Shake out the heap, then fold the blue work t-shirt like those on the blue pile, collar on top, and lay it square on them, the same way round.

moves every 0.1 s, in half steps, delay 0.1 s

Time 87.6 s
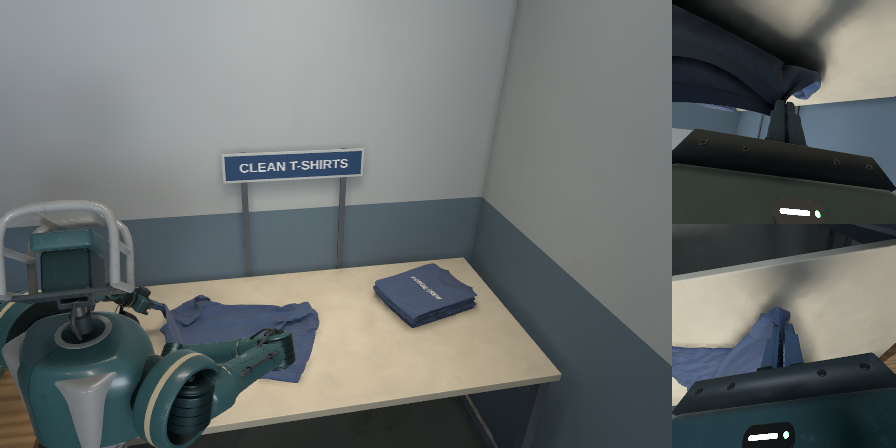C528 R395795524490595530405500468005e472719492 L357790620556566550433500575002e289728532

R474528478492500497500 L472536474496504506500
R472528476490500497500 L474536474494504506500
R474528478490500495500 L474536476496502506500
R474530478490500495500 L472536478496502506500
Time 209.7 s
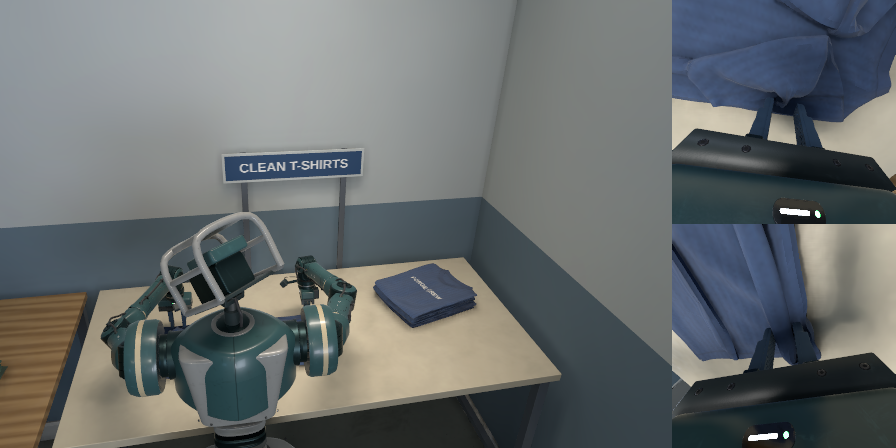C528 R483812638504597476485524596026e513746585 L369808620500600500401500485029e350759547

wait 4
R501498490502500500500 L500496500500500500503
R504498478506500500500 L500490500500500500508
R507496466510500501500 L500482498
R507492458512498503504 L502476498500500500505
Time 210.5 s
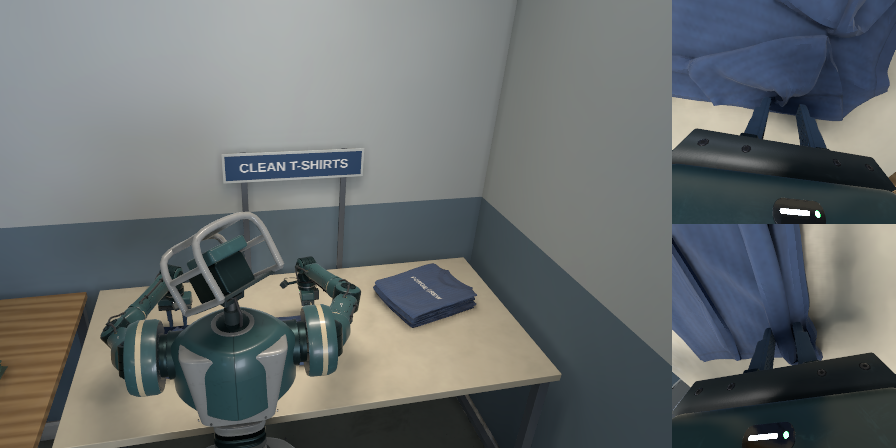C528 R483811636504598478485522596026e519746584 L369807620500600500401500485037e350758548

R507484456514490505500 L502474498
R509476461514480505505 L504472498498500500504
R511464467514472505500 L508472499
R512458471512468505505 L514474499500500500503
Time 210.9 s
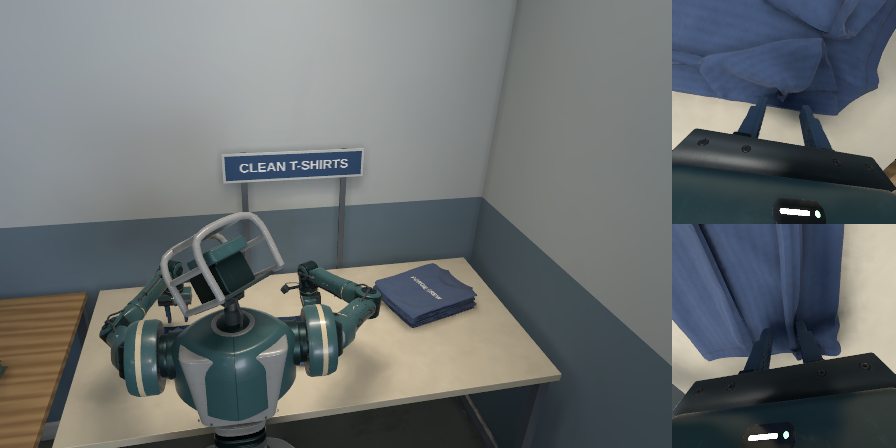C528 R485808627502599489478511597035e534746578 L369802620500600500401500485046e350757548

R514456475512468503500 L518476501
R514460477510468503500 L518480501
R512468477506466502500 L520482504
R512476475502464502504 L522484504502500498500
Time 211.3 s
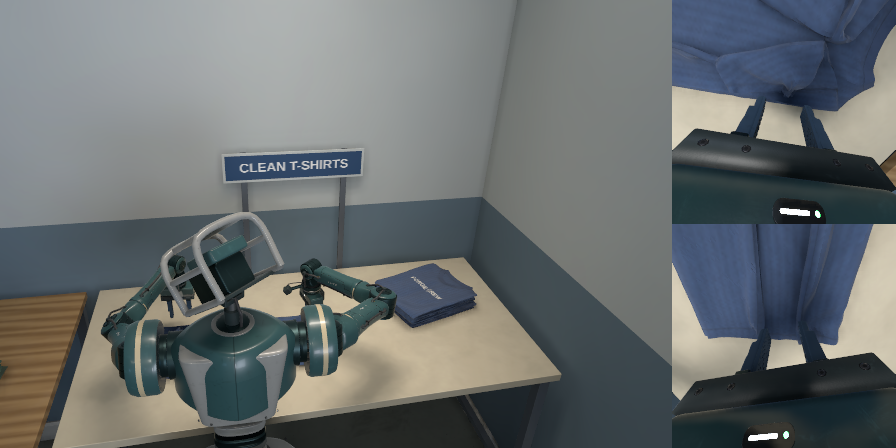C528 R488799622501600499455501589040e545742573 L373796620500600500401500485049e351755549

R512480475500464500500 L522484504
R510482475500466500500 L522486504502500500500
R510482477500466500500 L526486506
R512482477500464500503 L528486506502500500503
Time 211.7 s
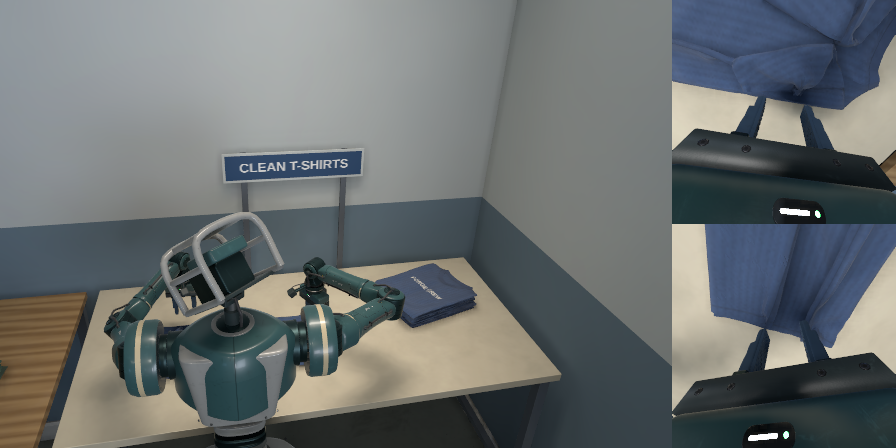C528 R490794616500600500432500574044e550739570 L378793621500600501401500485049e352754551

R510482477498464500500 L530486506504500500500
R510484477498466500500 L530488506
R510486477500466500500 L532488506502500500500e513490511
R512486479500464498503 L534488507
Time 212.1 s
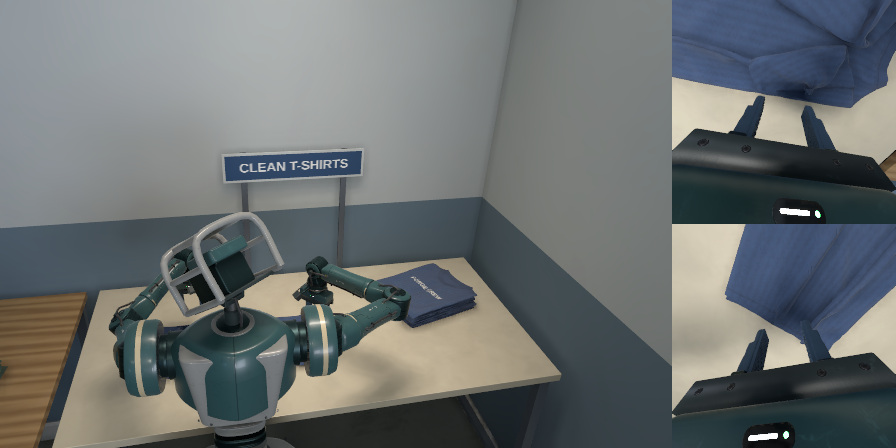C528 R493790611500600500415500553047e554737567 L384790622500600503401500485052e356754553

R510488479500464498500 L536488507504500500500
R510488479500464500500 L538492507
R510490479500466500500 L540492507502500502500
R510492481500466500504 L541492509502500502500
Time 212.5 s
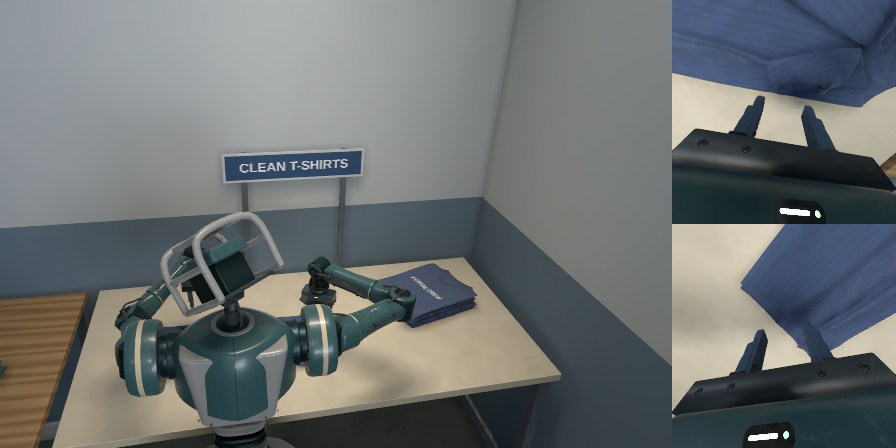C528 R495788606500600500404500528050e557736564 L392787623500600505401501485052e359752555

R507494483498464500500 L543494509504500500500
R507494483498466500500 L544496507
R507496485500470500500 L542498507
R507498487500472500500 L537498509502500500503
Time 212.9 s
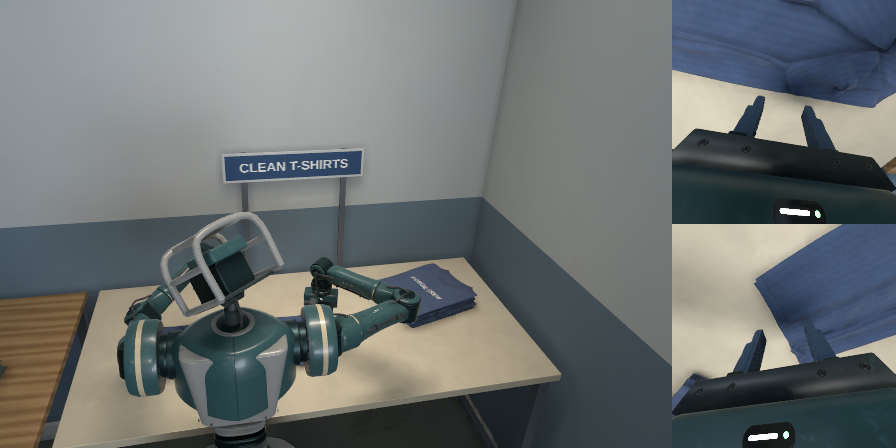C528 R497786602500600500400500502054e560735561 L401786625499600507401500485052e366751558

R505498490500478500500 L530498506
R502498494500486500500 L520498504
hold
hold
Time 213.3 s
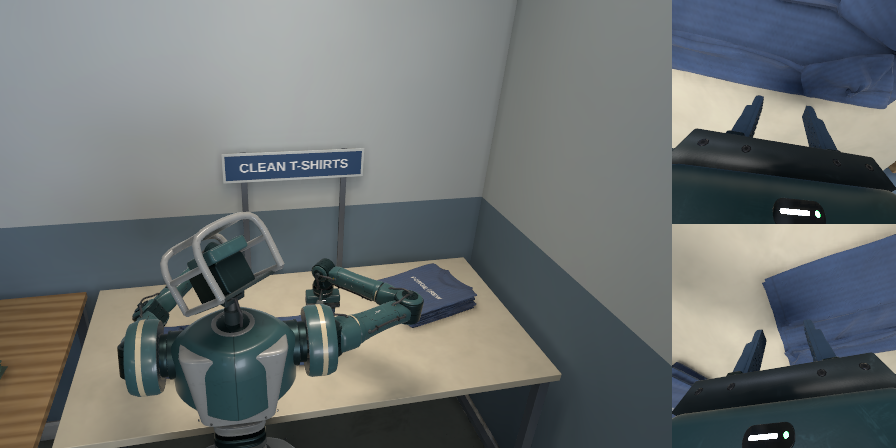C528 R498785600500600500401500485054e561734559 L407786626499600508401500485055e370750560

L500500500
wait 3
B500499497
B500494489
B500487478
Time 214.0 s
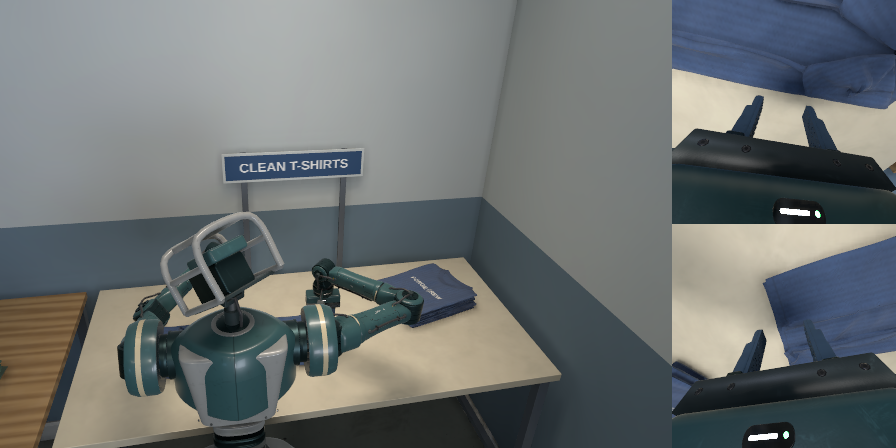C528 R498785600500600500401500485054e561734559 L408786627499600508401500485055e371750560

R504502500 B499481466
L504500500 B499476456
B499472448
B498468443
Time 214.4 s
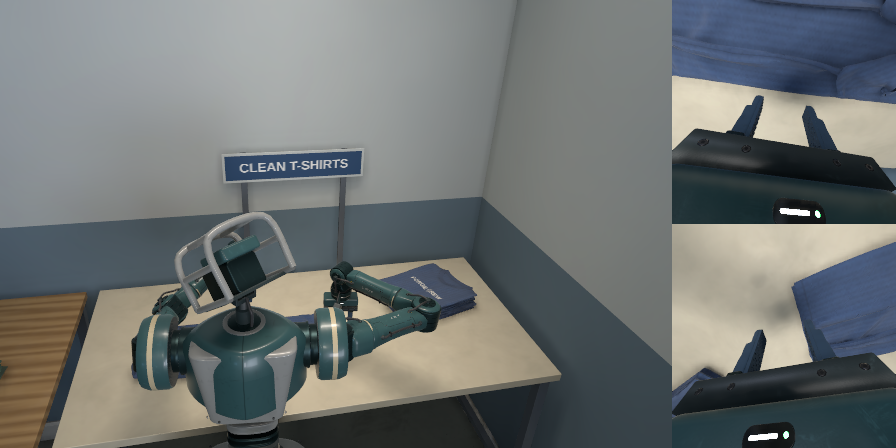C528 R516786595500600500400500495054e575734549 L429786631500600508400500495055e386750568

B498466439
B498466437
B498467438
B498468442
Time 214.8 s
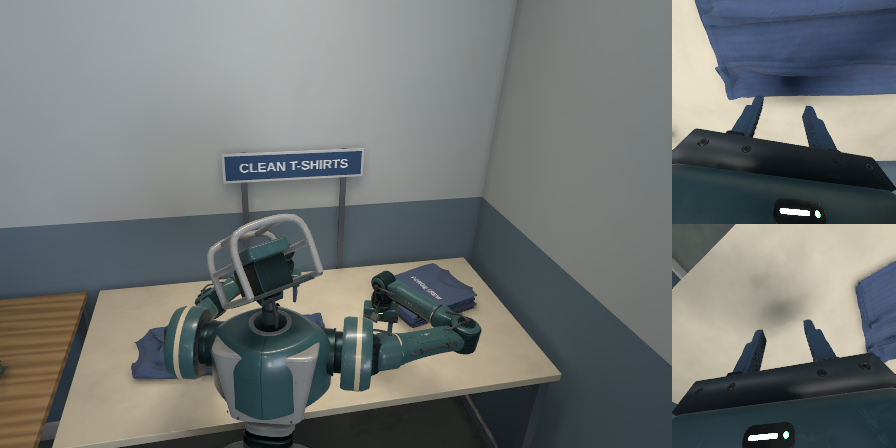C528 R549786583500600500401500513054e599734526 L470786633501600508401500513055e416750580

B499471448
B499476456
B499481466
B499487476
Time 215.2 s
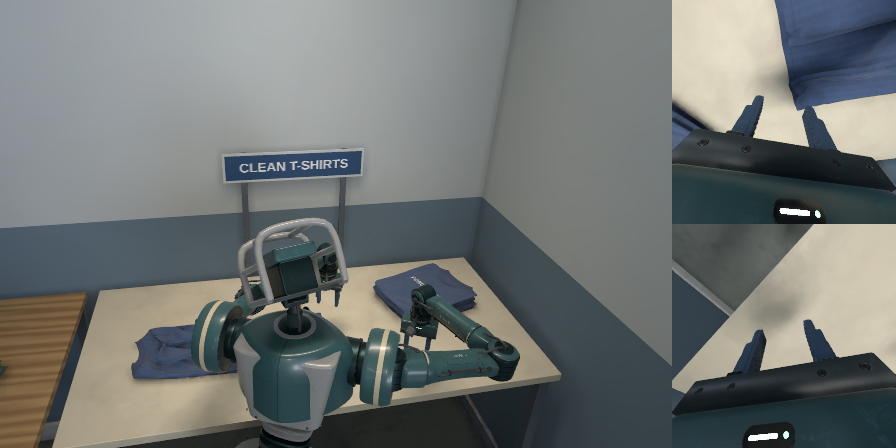C528 R576786567500600500404500529054e615734503 L506786629502600508404500529055e444750585

B500494488
hold
hold
hold
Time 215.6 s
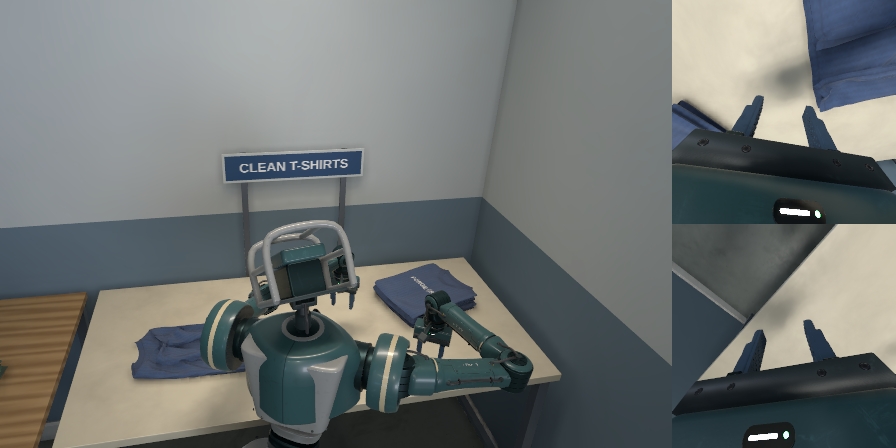C528 R583786561500600500406500533054e619734496 L516786627503600508406500533055e452750585

hold
hold
hold
R490502503500498500500 L498502502500498500500
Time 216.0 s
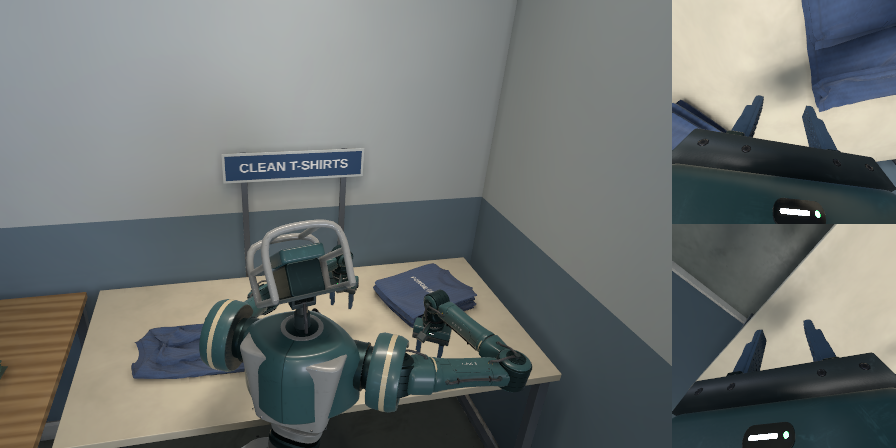C528 R582786561500600500406500533054e619734496 L515786627503600508406500533055e451750586

R479504508500496500500 L496504504500496500500
R465508513500494500500 L491508507500494500500
R454510519500492500500 L487510509500492500500
R444514522500490500500 L485512509498490500500
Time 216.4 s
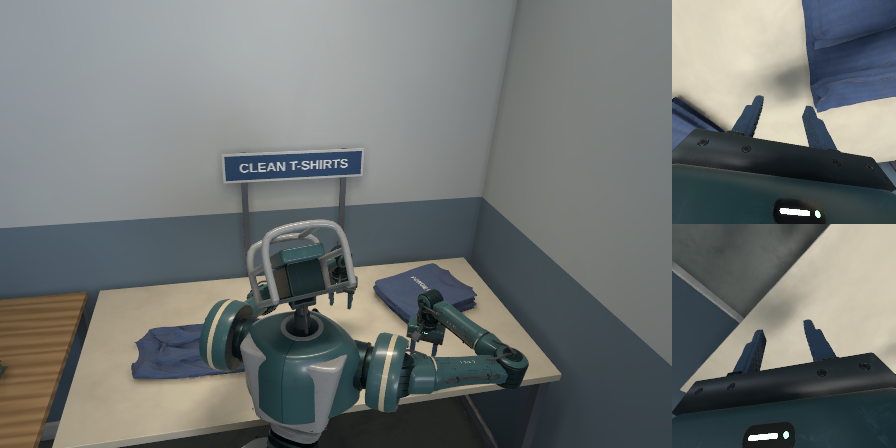C528 R577787564500600500405500530054e618735499 L514787628503600508405500530055e451751585

R438514525500488500500 L483514511498488500500
R434514525500488500500 L483516513500486500500
R434514525500488500500 L483516513500488500500
R434516525500488500500 L485514511500488500500
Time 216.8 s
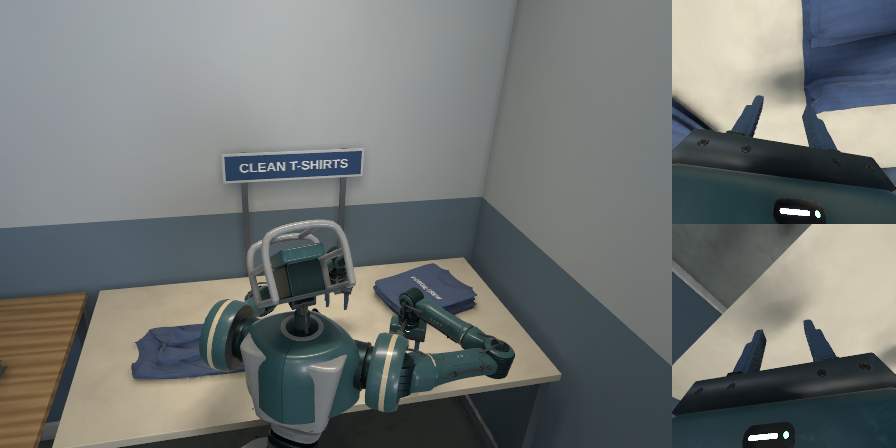C528 R563790569500600500402500521054e614739511 L510790631502600507402500521055e449752585

R436516527500488500500 L485514511500488500500
R436514527500488500500 L483514511500488500500
R434514525500488502500 L483514511498488500500
R434514525502486502500 L483514511498488500500
